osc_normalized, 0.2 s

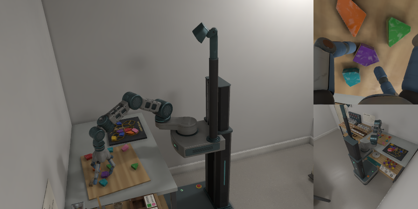R 645 158 45, 0 0 -100, -90 44 0, 57, tips 0 -38 158, 124 0 138, 0 38 158, -124 0 138. Base. Camera 544 1518 1042, -17 -90 -41, -97 22 -8

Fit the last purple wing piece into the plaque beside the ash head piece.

[-0.007, 0.001, -0.051, 0.000, 0.000, 0.000, 0.42, 0.000, 0.008, 0.000, 0.000, 0.000, 0.000, 0.000, -0.007, 0.000, 0.000, 0.000, 0.000, 0.000, 0.000, 0.000]
